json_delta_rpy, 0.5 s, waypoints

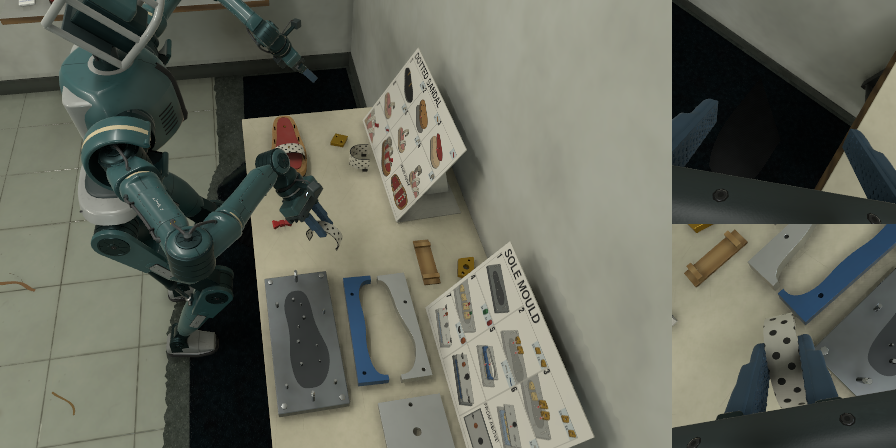R 472 -332 168, 51 -34 -79, -54 -84 1, 25. L 507 354 109, 53 24 -81, 40 -92 -1, 110. Base. Camera 346 -1122 1251, 11 59 -80, 99 -16 2

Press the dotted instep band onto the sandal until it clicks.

{"right": {"position": {"x": -36.8, "y": 191.7, "z": -2.6}, "rotation": {"roll": 0.2, "pitch": 0.2, "yaw": 14.9}, "grip": 0.14}, "left": {"position": {"x": 0.0, "y": 0.0, "z": -0.4}}, "base": {"forward": 0.0, "left": -0.1, "turn_left": 0.0}}
